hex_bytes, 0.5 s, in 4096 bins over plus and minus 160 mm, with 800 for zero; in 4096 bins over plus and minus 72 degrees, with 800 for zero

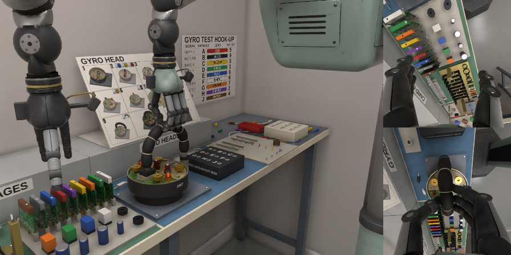R -68 224 808, 0 100 1, 75 0 -67, 20, tips 0 -20 144, 23 18 146, 0 18 146, -23 18 146. L -266 245 575, 1 100 1, 38 1 -93, 126, tips 0 75 145, 23 -73 147, 0 -74 147, -23 -74 147. Base. Camera 427, 0 28 96, 100 0 0

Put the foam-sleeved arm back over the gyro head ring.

82E7F3800800800800F55800800800800800800800800800800800800800800800800800800000800800800800800800800800800800800800800800800
